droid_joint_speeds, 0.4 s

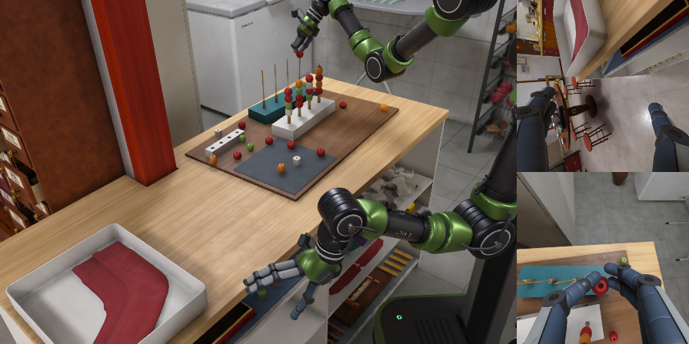R joints 62 38 86 41 -105 76, 464 -764 226, 29 -43 -85, -67 -73 14, 6, tips 0 -11 145, 12 10 147, -12 13 147. L joints 15 5 113 0 -104 0, 592 353 103, 78 20 -60, -58 -15 -80, 126, tips 0 75 145, 12 -74 147, -12 -74 147. Torso joints 636. Base. Camera 581 1011 861, 3 -83 -56, -100 0 -6

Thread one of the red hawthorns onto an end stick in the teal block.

[0.00, 0.00, 0.00, 0.00, 0.00, 0.00, 0.96, 0.000, -0.002, -0.001, 0.000, 0.004, 0.002, 0.000, -0.006, -0.001, 0.00, 0.00, 0.00, 0.00, 0.00, 0.00, 0.00, 0.000, 0.000, 0.000, 0.000, 0.000, 0.000, 0.000, 0.000, 0.000, 0.000, 0.000, 0.000, 0.000]
